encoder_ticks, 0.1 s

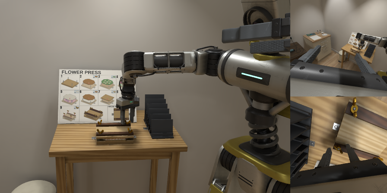R joints 88 23 117 93 93 64 141, 217 -595 66, 0 0 -100, 98 21 0, 46. L joints 56 44 4 108 -68 86 -26, 410 202 542, 32 -93 -20, -94 -29 -20, 110. Torso joints 467. Base. Camera 787 512 576, -49 -82 -29, -86 50 5
3049,2310,3379,3101,3110,2773,3653,46,2681,2549,2091,3276,1269,3022,1756,110,467,0,0,2048

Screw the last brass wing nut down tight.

3057,2306,3371,3109,3105,2777,3652,46,2681,2549,2091,3276,1269,3022,1756,110,467,0,0,2048
